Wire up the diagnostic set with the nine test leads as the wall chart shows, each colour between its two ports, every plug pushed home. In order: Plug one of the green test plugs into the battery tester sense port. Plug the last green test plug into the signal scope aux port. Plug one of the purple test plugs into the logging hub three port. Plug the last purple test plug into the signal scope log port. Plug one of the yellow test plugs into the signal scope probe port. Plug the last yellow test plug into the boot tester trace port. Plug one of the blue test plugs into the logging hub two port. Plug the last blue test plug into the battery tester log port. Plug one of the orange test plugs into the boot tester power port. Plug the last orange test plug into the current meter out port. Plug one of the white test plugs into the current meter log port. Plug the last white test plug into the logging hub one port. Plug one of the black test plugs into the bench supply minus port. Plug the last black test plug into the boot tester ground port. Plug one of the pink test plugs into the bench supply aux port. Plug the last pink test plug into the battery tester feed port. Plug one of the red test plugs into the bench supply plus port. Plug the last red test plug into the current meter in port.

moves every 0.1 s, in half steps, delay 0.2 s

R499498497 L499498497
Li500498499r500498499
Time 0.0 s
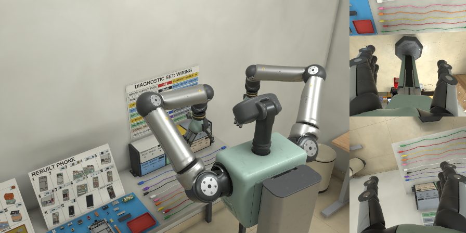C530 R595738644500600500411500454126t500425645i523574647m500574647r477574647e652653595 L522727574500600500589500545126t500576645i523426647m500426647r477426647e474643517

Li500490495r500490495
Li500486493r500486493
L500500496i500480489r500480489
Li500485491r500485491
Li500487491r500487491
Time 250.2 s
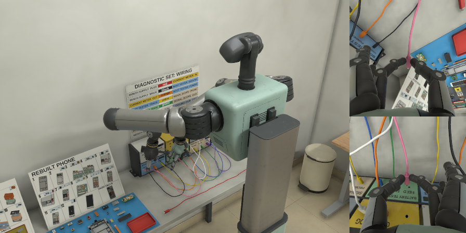C530 R498806647494598519424508436006t500486644i523579645m500509646r477579645e561693650 L459784604482598502490500401007t500514645i523419644m500490646r477420644e435676551

R484524523
R489520519t500508497i500499500m500488495
R493514514t500504498m500492497
Ri500501500
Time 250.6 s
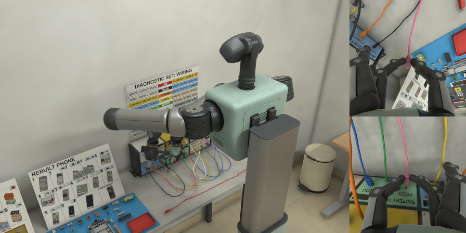C530 R494812652494598520424508435005t500486644i523578645m500509646r477578645e558696647 L459784604482598502490500401007t500514645i523419644m500490646r477420644e435676551

Rr500501500
R503498499i500502499
hold
hold
hold
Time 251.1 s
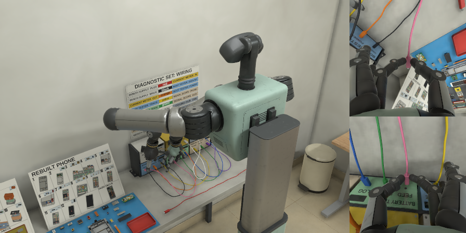C530 R493813653494598520424508435007t500485644i523579645m500510646r477579645e557698645 L459784604482598502490500401007t500514645i523419644m500490646r477420644e435676551

hold
R506498499
R507498500 L506498499
hold
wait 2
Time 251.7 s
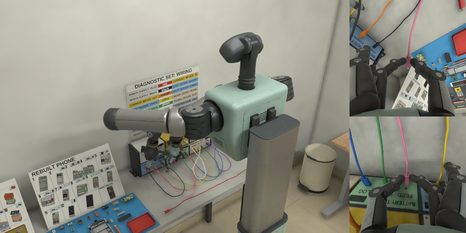C530 R493813653494598520424508435007t500485644i523580644m500510646r477579645e557698645 L459784604482598502490500401007t500514645i523419644m500490646r477420644e435676551

R501498503t500509497i500502499m500486494r500502499
R497498508499502502500t500513495i500501500m500480490
R498498511i500499501m500479490r500500499
R498496511499500502500t500513495r500499500
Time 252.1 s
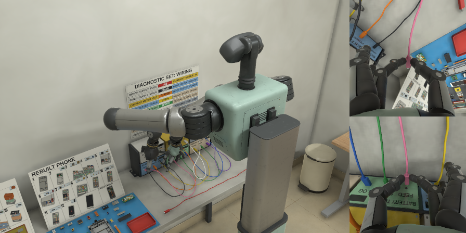C530 R493813654493598520424508436006t500486644i523581643m500509646r477580644e557698645 L459784604482598502490500401007t500514645i523419644m500490646r477420644e435676551

R497496508i500497501r500497501
R497496508
R498498506t500515494m500477488
R498498506t500518492m500473485
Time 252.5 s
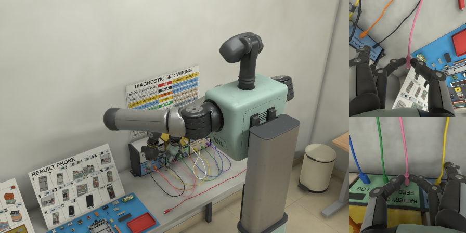C530 R492813656493598519424507435005t500486644i523579644m500509646r477580644e557698645 L459784604482598502490500401007t500514645i523419644m500490646r477420644e435676551

Rt500521490m500469481
Rt500523488m500466478
Rt500526486i500499501m500462474
Rt500528484m500459470
hold
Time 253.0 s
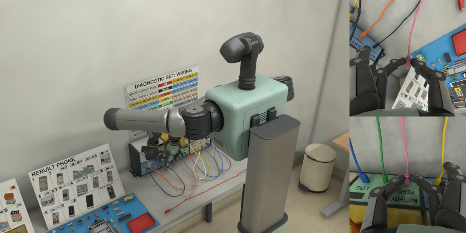C530 R491813656493598519424507435004t500487644i523579644m500509646r477579644e556698644 L459784604482598502490500401007t500514645i523419644m500490646r477420644e435676551

R498498506
R497498508t500528484
R496498509
R495496511
R495496511
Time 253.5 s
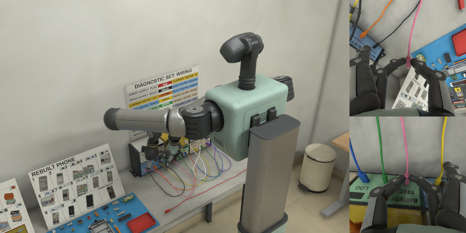C530 R491813657493598519424507435004t500487644i523578645m500509646r477579644e556698644 L460783604482598502490500401007t500514645i523419644m500490646r477420644e435676551

R493498514
R493498517
R493496517
R491496518
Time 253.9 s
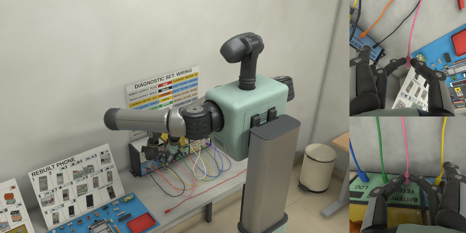C530 R490813657494598518424507435004t500487644i523578645m500509646r477579644e555698643 L460783604482598502490500401007t500514645i523419644m500490646r477420644e435676551

R491498518
hold
hold
R498496506t500525486m500462473
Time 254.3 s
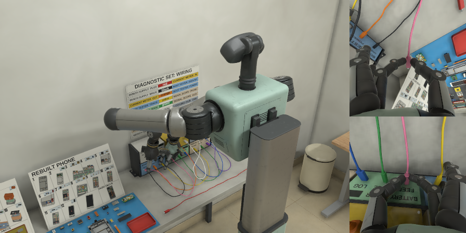C530 R490813658494598518424507435004t500487644i523579645m500509646r477579644e555698642 L460783604482598502490500401007t500514645i523419644m500490646r477420644e435676551

R503496499t500523488m500465477
Rt500517492i500505497m500474484r500504498
Rt500504498i500514492m500492495r500511495
Rt500495501i500520488m500506500r500520488
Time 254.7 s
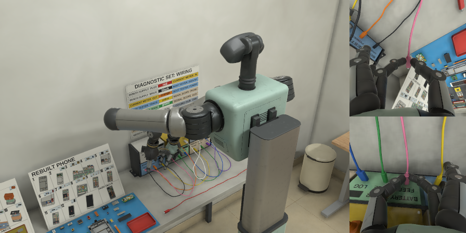C530 R490813658493598519424507435004t500487644i523579645m500509646r477579644e555698643 L459784604482598502490500401007t500514645i523419644m500490646r477420644e435676551

Rt500494501m500508500r500517489
Rt500494501i500512491m500509501r500513490
Rm500506501r500505495
R504498498t500498500m500502500r500504497
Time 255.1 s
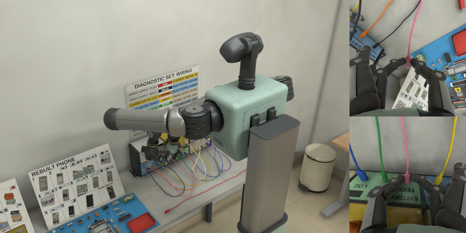C530 R490813658493598519424507436011t500484644i523596635m500513646r477596635e555698643 L459784604482598502490500401007t500514645i523419644m500490646r477420644e435676551

Rm500499500r500503497
Ri500501499
Rt500501500r500502498 L503498499
R508488496
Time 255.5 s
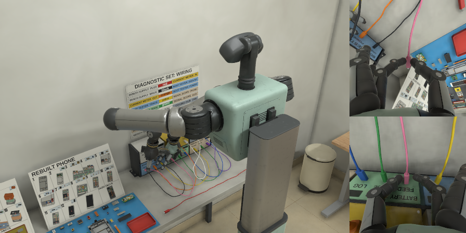C530 R490813658493598519424507435020t500480645i523602630m500518646r477601631e556698643 L459784604482598502490500401007t500514645i523419644m500490646r477420644e435676551

R512476489 L504498501500502500500
R518464476 L513496502500508500500
R526454465 L525496502500516500500
R538448458500502500500 L535494505500524500500
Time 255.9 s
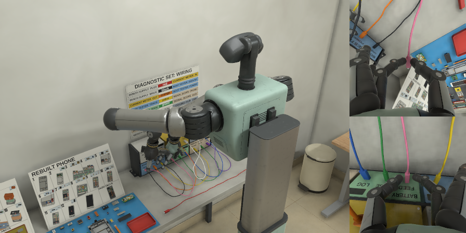C530 R491811657493598519424507436018t500481645i523601630m500517646r477603629e557696646 L459784604482598502489500401007t500514645i523419644m500490646r477420644e435676551

R547448455500506500500e528470533 L542494506501532503500
R564448466500516500500 L543494512501534503500
R575450481500524500500 L539494517502534501500
R585456492499530502500 L537494524502534501500e511494527
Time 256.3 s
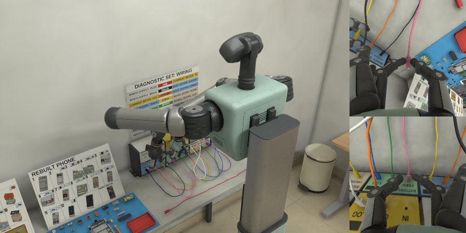C530 R498800648492598519423507437018t500482645i523601630m500517646r477603629e563690654 L466783605483598506472500404007t500514645i523419644m500490646r477420644e436676554

R587462500499534502500e550474536 L530494530502534501500
R588472501502536501500e542468531 L529492536502534501500
R585480499502536501500e535468523 L526494537501534503500
R582488500500536500500e536472522 L524494540501534503500
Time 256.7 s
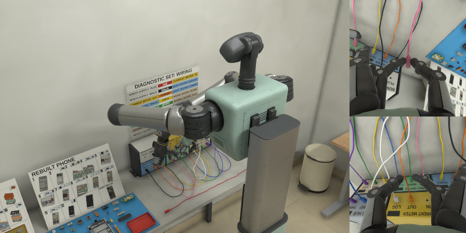C530 R515790646495598520411505455018t500482645i523601630m500517646r477603629e575685663 L473782611484598511448501415007t500514645i523419644m500490646r477420644e438675559

R581494501500536500500e542484521 L524494543502534501500
R582498500499534502500e544490517 L527494547500534500500
R583498502501534503500e540482515 L526492554502534501500
R583500502502536501500e540482515 L525496563502532501500
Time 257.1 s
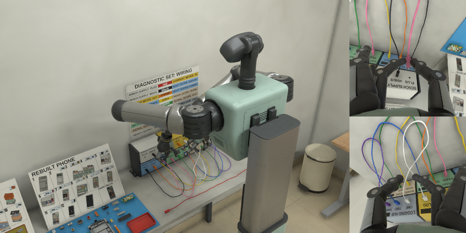C530 R533787646500598522402504481018t500482645i523601630m500517646r477603629e584680668 L479781620486598516427500431007t500514645i523419644m500490646r477420644e441674566

R582500500500536500500 L520504567502528501500
R582500500499536502500 L507516558502518501500
R580500499501534503500 L493524543502508501500
R579498500502534501500 L486524529t500494498i500500499
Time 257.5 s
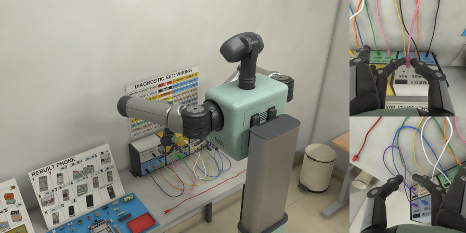C530 R551787647504598521400503508018t500482645i523601630m500517646r477603629e594677671 L484781634489598519413500451007t500514645i523419644m500490646r477420644e447674574

R580500499500534500500 L484524520m500508497
R580504499499534502500e571500502 L484520516
R580512499501534503500e573504498 L489514512i500501500
R582528500502534501500e584522494 L497506505
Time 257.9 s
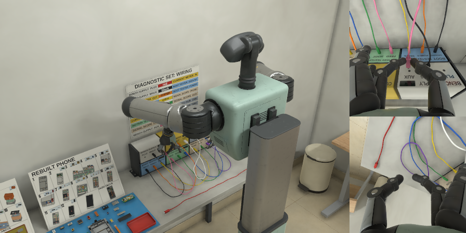C530 R571787647509598519407501537018t500482645i523601630m500517646r477603629e614678673 L481787642490598519411500454007t500514645i523420644m500490646r477420644e450678577

R582544500502530501500e584530486 Li500500501
R575560500501526503500e585538477
R566568498499522502500e577544472
R557566497500518500500
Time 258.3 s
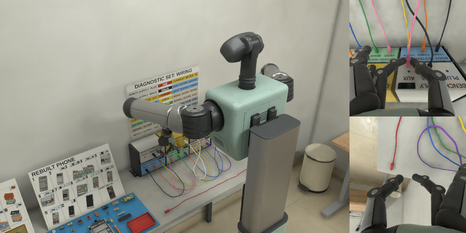C530 R587793647512598518418500557018t500482645i523601630m500517646r477603629e627682672 L480789644490598520411500454007t500514645i523420644m500490646r477420644e451679578

R550560497502514501500
R539546500501512503500 Li500499499r500499500
R530534498501510503500
R516518498
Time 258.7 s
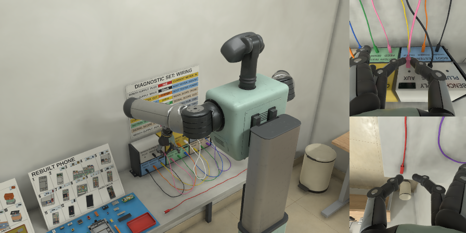C530 R601808647514598516427499568018t500482645i523601630m500517646r477603629e641690666 L480789644490597520411500454007t500514645i523420644m500490646r477420644e451679578

Li500501500
hold
hold
R499498497 Lr500499499
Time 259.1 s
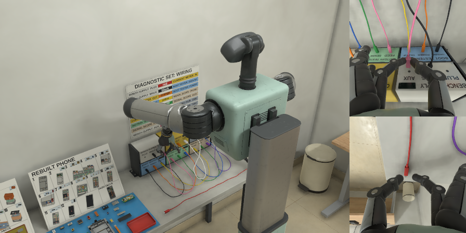C530 R605813648514598515430499571018t500482645i523601630m500517646r477603629e644691664 L480789644490597520411500454007t500514645i523420644m500490646r477419644e451679578

hold
R498498496 L498500496
R496498495 Lr500501500
L498498496
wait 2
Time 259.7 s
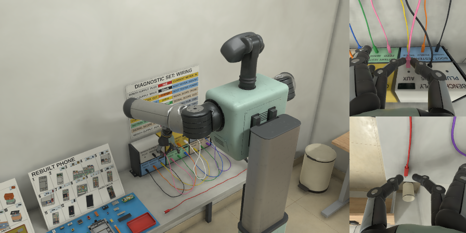C530 R604813648514598515430498571018t500482645i523601630m500517646r477603629e644691665 L480789644490598520411500454007t500514645i523420644m500490646r477419644e451679578

L497498501t500493498i500499499m500510496r500499500
L495498504t500489495i500498499m500517492r500498499
L494498506498500499500t500486494i500499500m500520490r500500501
L493498507i500501501m500521490r500502501
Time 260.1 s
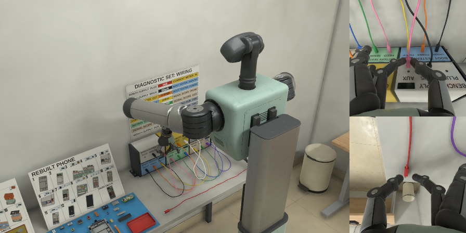C530 R604813647514598515430499571018t500482645i523601630m500517646r477603629e644691665 L479789644490598520411500454007t500514645i523420644m500490646r477420644e451679578

L492498504i500503501r500503501
L493498503i500503501r500501500
L494498506r500501500
L494498506
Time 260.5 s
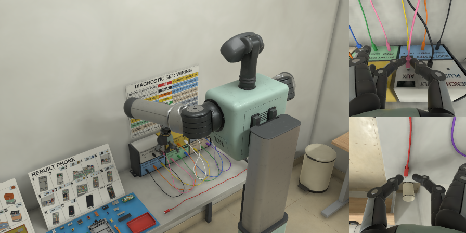C530 R604813647514598515430499571018t500482645i523601630m500517646r477603629e644691665 L478789646490598519411500454005t500513644i523421644m500490646r477421645e451679578

L496500502
L496498502
Lt500484492m500525486
Lt500481490m500529483
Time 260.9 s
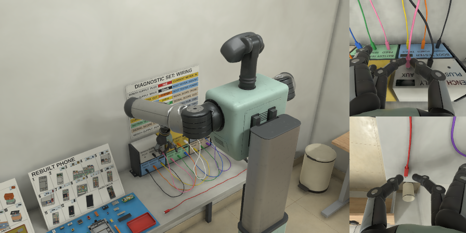C530 R604813647514598515430498571018t500482645i523601630m500517646r477603629e644691665 L477789647490598519411500454005t500513644i523422645m500490646r477422645e452679579

Lt500478489m500533480
Lt500476487m500536476
L497498501t500472484m500541470
L495498504r500501500
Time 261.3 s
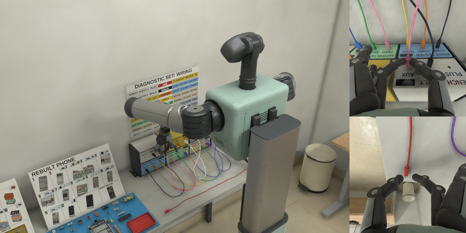C530 R604813647514598515430499571018t500482645i523601630m500517646r477603629e644691665 L477789647490598519411500454005t500513644i523422645m500490646r477422645e452679579

L496498507
L494498508
L493498510
L493498510
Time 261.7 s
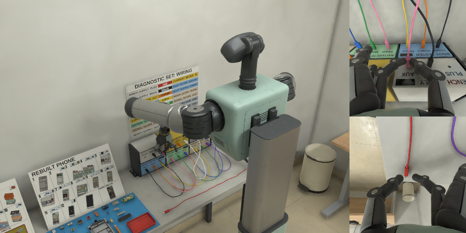C530 R604813647514598515430498571018t500482645i523601630m500517646r477603629e644691665 L477789647490598518411500454004t500512644i523422645m500490646r477423645e452679579

L491498511
L488498514
L489498517
L489498517
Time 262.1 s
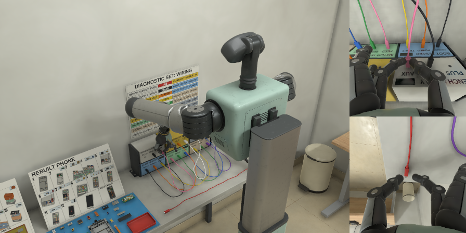C530 R604813647514598515430498571018t500482645i523601630m500517646r477603629e644691665 L476789648491598518411500454004t500512644i523422645m500490646r477423645e453679580

hold
L491496511
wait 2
L495496504
L498498499t500480489m500533479
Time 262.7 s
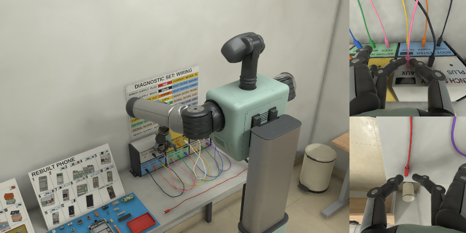C530 R604813647514598515430498571018t500482645i523601630m500517646r477603629e644691665 L476789649491598518411500454004t500512644i523422645m500490646r477423645e453679580

L498498499t500493497m500513495
L498496499t500501500m500500501
Lm500499500
hold
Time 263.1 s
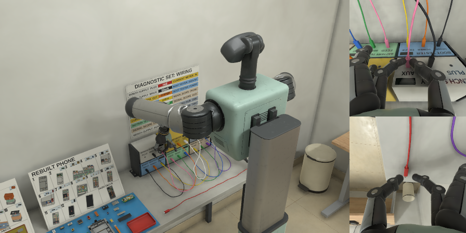C530 R604813648514598515430499571018t500482645i523601630m500517646r477603629e644691665 L476789649490598518411500454005t500513644i523422645m500489647r477423645e452679580

L498498499t500501500m500500499
Lt500503500i500497499m500498499r500497499
Lt500505500m500496499
Lm500496499r500496498
Lt500501500m500498500
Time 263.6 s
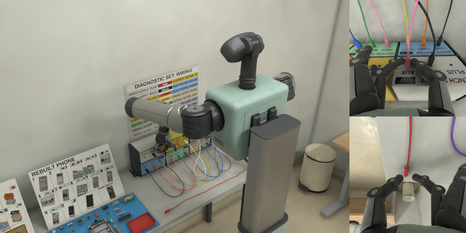C530 R604813647514598515430499571018t500482645i523601630m500517646r477603629e644691665 L476789649490598519411500454010t500515644i523421644m500487647r477422645e452679580

Lt500499500
Lr500499500
L501496496t500500501i500490494m500499500r500491495
L503488492i500486492r500485491e499488502
L507476486t500502500i500487492r500484490
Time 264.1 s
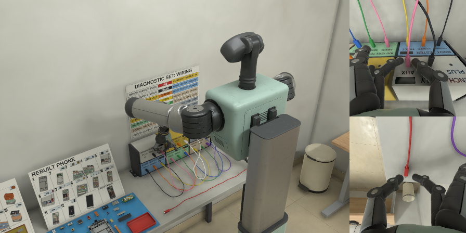C530 R604813647514598515430499571018t500482645i523601630m500517646r477603629e644691665 L476789649490598519411500454015t500517644i523419644m500484646r477419643e452679579

L516464472t500501500i500488491r500487491
L524452461t500501500i500491493r500492494
L531454443500496500500
L532462435500488500500i500496497r500498498
